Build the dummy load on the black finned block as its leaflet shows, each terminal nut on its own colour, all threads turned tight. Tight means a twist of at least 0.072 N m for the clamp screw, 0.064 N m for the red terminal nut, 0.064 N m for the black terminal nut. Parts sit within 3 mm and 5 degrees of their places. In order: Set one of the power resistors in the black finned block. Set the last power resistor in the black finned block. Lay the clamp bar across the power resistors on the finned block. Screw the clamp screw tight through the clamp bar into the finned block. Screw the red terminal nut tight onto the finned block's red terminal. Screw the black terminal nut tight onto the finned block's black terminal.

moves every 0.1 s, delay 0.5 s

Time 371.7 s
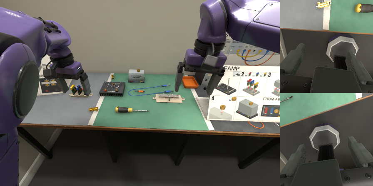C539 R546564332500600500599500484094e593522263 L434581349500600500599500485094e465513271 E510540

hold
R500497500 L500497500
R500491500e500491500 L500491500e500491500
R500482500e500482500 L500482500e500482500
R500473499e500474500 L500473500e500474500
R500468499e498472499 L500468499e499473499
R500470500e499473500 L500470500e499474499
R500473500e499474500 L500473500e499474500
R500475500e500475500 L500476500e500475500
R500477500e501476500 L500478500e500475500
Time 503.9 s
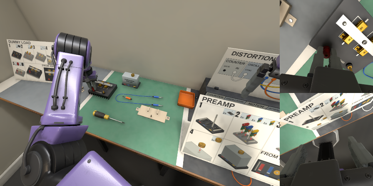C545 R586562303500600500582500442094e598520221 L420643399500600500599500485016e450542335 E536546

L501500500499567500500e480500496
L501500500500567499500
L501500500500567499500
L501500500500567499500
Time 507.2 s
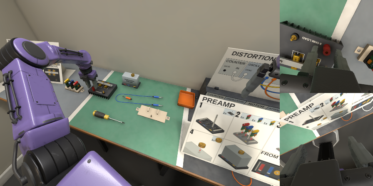C545 R586562303500600500582500442094e598520221 L421637399500600500400500508038e421541325 E536546

L517488477499443500500
L519490476499443500500
L520491474500443500500e540478486
L520492473500444500500e541481485
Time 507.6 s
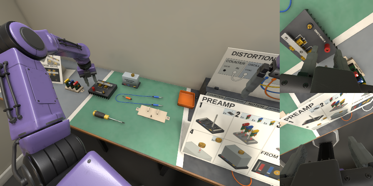C545 R586562303500600500582500442094e598520221 L425626393500600501421500439038e430529321 E536546

L520492473500444500500e542483484
L519493476500450499500e536487485
L515494481500459499500
L510496487499473499500
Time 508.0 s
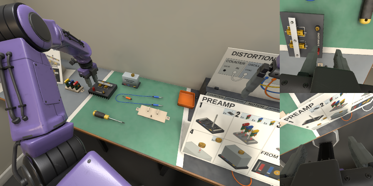C545 R586562303500600500582500442094e598520221 L431622386500600500471500404038e443520316 E536546

L504498493499486500500
hold
hold
hold
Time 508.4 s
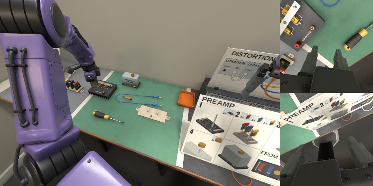C545 R586562303500600500582500442094e598520221 L438620377500600501537501407038e457515311 E536546

hold
B500500498
B500500491
B500500480
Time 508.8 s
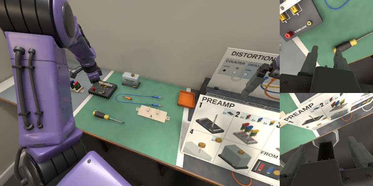C545 R586562303500600500582500442094e598520221 L440619375500600500553500415038e459514310 E536546

R501500499 L502499500 B500500468
B500500457
L503499500 B500500448
B500500439
R501500499 B500500432
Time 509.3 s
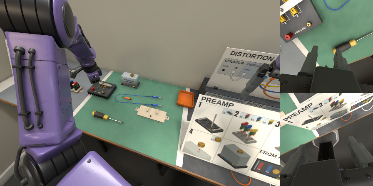C545 R586562303500600500582500442094e599520221 L440619375500600500553500415038e459514310 E536546

B500500426
L501500500 B500500421
B500500417
B500500414
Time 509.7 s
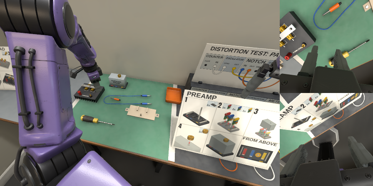C545 R586562303500600500582500442094e598520221 L440619375500600500553500415038e459514310 E536546

B500500414
B500500414
B500500417
B500500420
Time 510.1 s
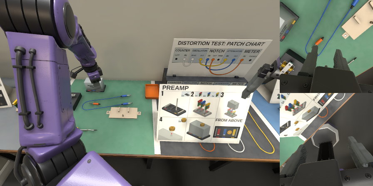C545 R586562303500600500582500442094e598520224 L441619375500600500553500415038e457514309 E536546

B500500425
B500500431
B500500439
B500500449
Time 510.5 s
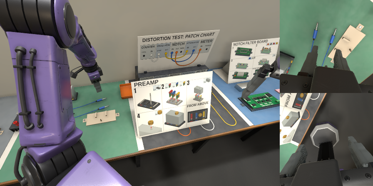C545 R586562303500600500582500442094e599520221 L441619375500600500553500415038e459514310 E536546

L498500499 B500500458
B500500468
B500500478
R498500501 L499500500
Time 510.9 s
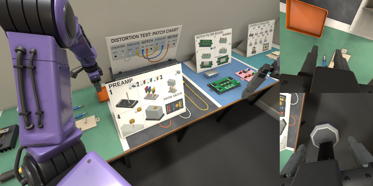C545 R586562303500600500582500442094e598520221 L440619375500600500553500415038e459514310 E536546

L498500500
L498500500
hold
hold
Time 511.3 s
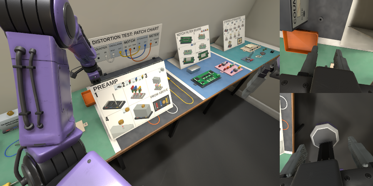C545 R586562303500600500582500442094e598520221 L440619375500600500553500415038e459514310 E536546

hold
L504513506502500501493
L506529514504499502500
L510547522505499504500
